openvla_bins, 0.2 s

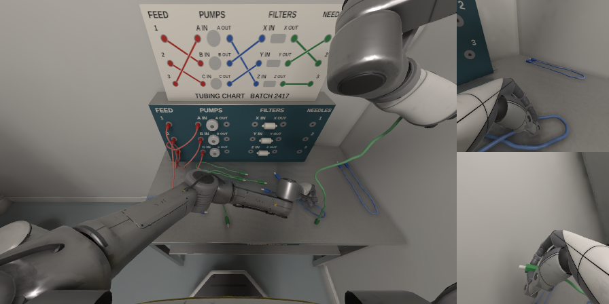R 391 -112 313, 64 -24 73, 65 68 -35, 3, tips 17 37 122, 19 63 124, 7 48 68, -11 46 60. L 396 240 711, 47 80 37, -56 60 -57, 0, tips 19 -48 121, 20 -58 123, 7 -48 68, -11 -46 60. Base. Head 0 46. Camera 686, 0 -69 -72

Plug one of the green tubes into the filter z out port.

129 127 128 128 128 128 0 128 128 128 128 128 128 128 128 128 128 128 128 128 128 128 128 128 128 1 128 128 128 128 128 128 128 128 128 128 128 128 128 128 128 128 128
